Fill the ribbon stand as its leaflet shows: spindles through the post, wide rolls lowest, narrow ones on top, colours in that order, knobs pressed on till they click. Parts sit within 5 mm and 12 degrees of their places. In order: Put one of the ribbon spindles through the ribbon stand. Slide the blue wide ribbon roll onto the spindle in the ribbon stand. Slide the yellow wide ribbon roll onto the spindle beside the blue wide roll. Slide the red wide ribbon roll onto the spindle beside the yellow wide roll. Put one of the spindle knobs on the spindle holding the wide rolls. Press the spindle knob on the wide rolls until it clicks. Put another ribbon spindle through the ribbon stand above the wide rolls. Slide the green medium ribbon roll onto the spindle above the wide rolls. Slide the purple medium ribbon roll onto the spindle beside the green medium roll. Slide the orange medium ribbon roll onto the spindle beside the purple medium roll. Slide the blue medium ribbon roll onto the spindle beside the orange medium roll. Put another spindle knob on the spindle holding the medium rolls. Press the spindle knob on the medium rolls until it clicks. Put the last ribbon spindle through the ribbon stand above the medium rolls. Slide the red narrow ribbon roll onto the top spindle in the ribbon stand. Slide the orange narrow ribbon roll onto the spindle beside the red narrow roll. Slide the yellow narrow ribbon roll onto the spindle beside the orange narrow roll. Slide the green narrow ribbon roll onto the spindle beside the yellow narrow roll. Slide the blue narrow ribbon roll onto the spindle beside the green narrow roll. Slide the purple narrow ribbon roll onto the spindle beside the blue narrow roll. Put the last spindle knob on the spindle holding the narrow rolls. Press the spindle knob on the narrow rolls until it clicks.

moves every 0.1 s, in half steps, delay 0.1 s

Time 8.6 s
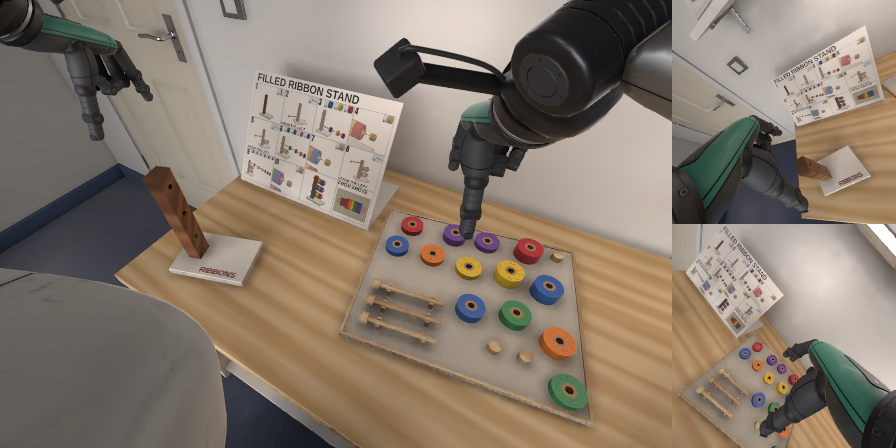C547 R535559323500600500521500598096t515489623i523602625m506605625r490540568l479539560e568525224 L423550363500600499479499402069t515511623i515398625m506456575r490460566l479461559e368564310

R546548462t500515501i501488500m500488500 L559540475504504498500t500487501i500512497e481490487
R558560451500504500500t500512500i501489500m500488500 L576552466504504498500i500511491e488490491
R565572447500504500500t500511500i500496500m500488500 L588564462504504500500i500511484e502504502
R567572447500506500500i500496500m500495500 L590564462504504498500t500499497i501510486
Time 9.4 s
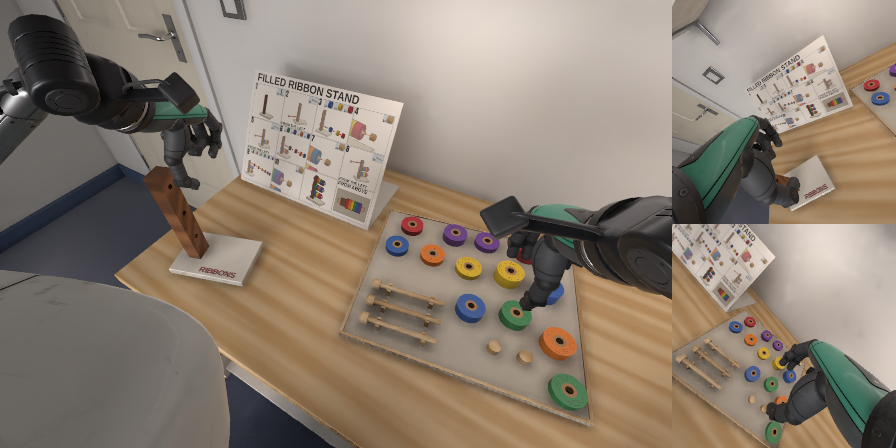C547 R556582308499600501527499596058t515511624i524583626m506584625r490540566l479539559e585569216 L451571351501600504474504403029t516487614i517430608m506456575r490460566l479461559e370566312

R568566467498516498500t500499500e470636493 L576552468504504498500t501491496i500504500
R578578468498522498500e461618478 L588564460504506498500t501490499
R583584474498526498500l500501500 L592564460t500497499i500503499
R581582482498530498500 L592566462504506498500t501494497i502510496m500500497r500499498l500500498
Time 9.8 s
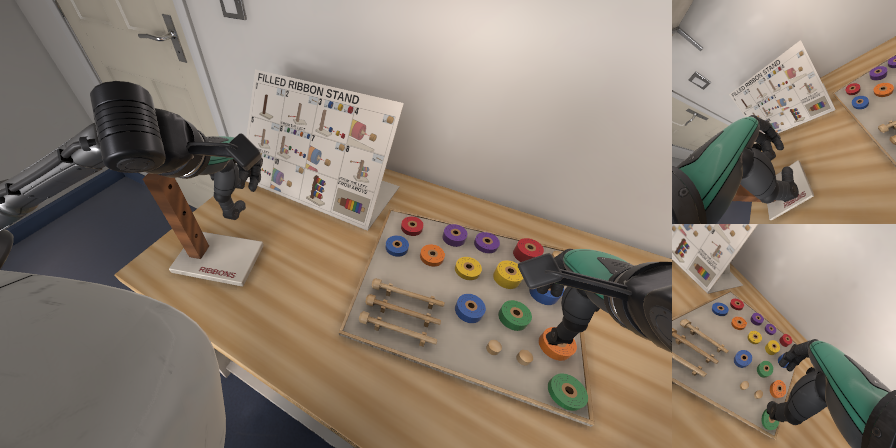C547 R571598302499600501539500592057t515511624i523582626m506583625r490540566l479539560e578604215 L469583343502600506471506404014t517475607i517435608m506456574r490460566l479461559e381570316

R577580486498530498500 L590566462t500498500i500501500m500500499r500499500l500500501
R571570489498530498500 L588566462504504498500t501497501m500500501r500500501l500500501e567518515
R562562493498526498500 L588564462504504498500t500499500i499498500r500500501e572516511
R550550496498522498500 L590566460504506498500t501498500i500498500e574520508
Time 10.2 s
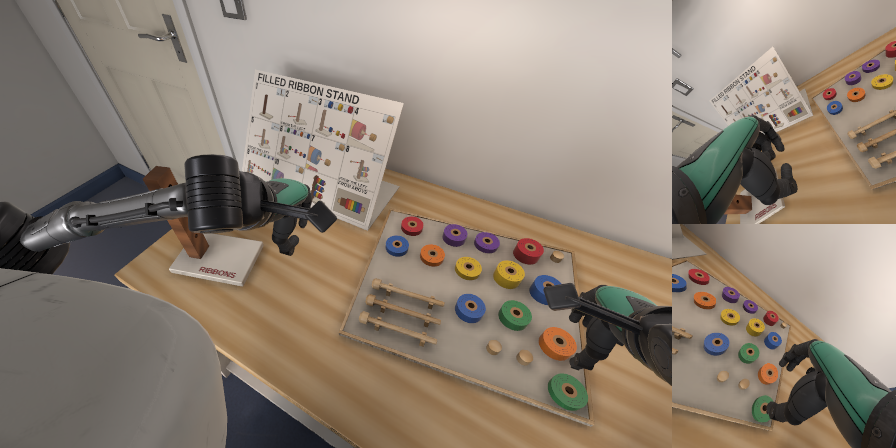C547 R585613299499600500557500582057t515511624i523582626m506583625r490540566l479539560e572613209 L487597336503600509468509406010t517472606i518437607m506456574r490460566l479461560e395574320

R538538498500516498500 L592564460504506498500t500499500e580524502
R524524499500510498500 L590566462504506498500e580524498
L588564462504504498500e580524494
L584566462504504498500e577526490
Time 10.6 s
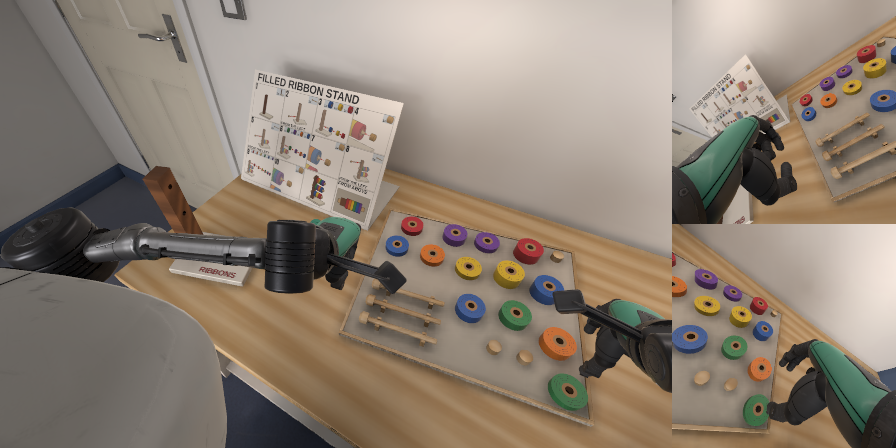C547 R591619299500600500563500578057t515511624i523582626m506583625r490540566l479539560e570614208 L503608329504599510465511407010t518471606i518436607m506456574r490460566l479461560e407577320

L578564466504504498500e571524485
L561564473504504498500
L541562482502504498500
L520554491
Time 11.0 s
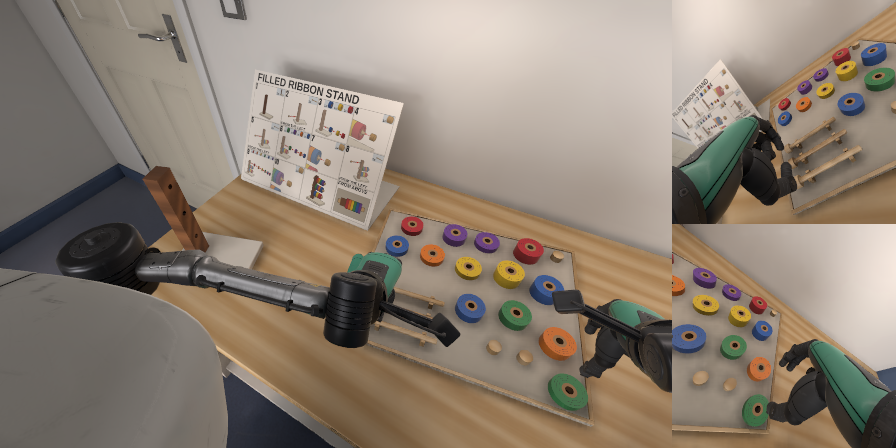C547 R591619299500600500563500578057t515511624i523582626m506583625r490540566l479539560e570614208 L518623323505599513463514408010t518471606i518435607m506456574r490460566l479461560e423584317

L508542496
L502526498
hold
L498502502502500500500
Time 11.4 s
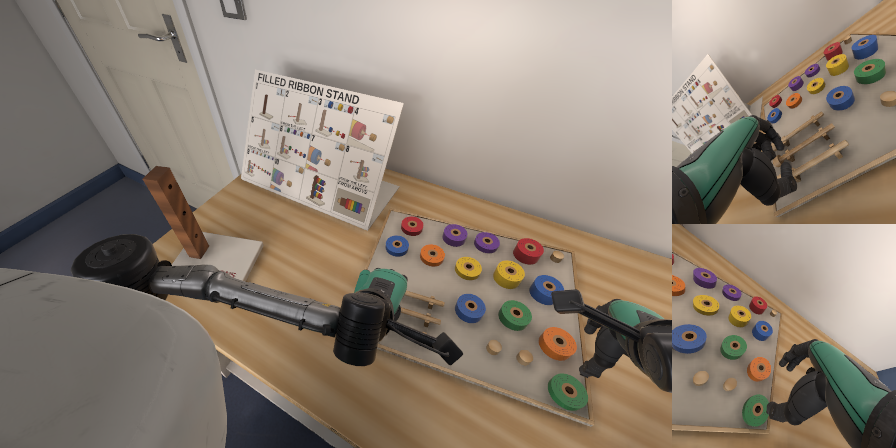C547 R591618299500600500563500578057t515511624i523582626m506583625r490540566l479539560e570614208 L519629322505599513462514408010t518471606i518435607m506456574r490460566l479461560e424587316

L500498500
hold
hold
hold
L504518496500502500500
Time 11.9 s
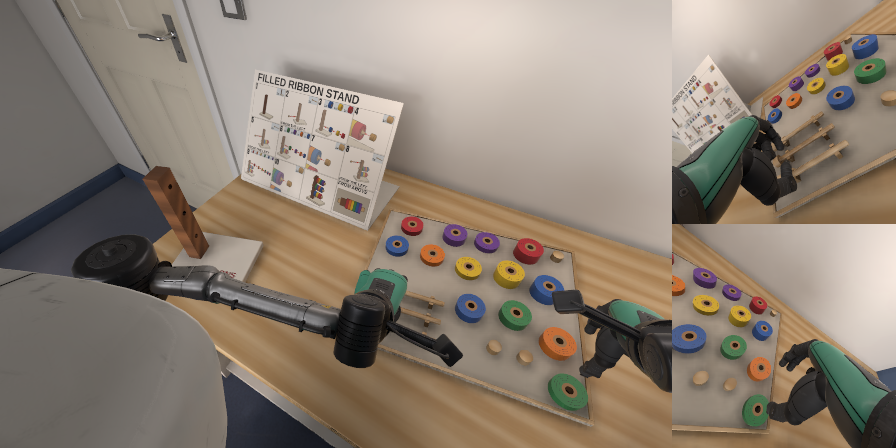C547 R591618299500600500563500578057t515511624i523582626m506583625r490540566l479539560e570614208 L519629322505599513462514408010t518471606i518435607m506456574r490460566l479461560e424587316

L508536490e506512496
L508552490500502500500e506518494
L504552494e502518494
L500544498
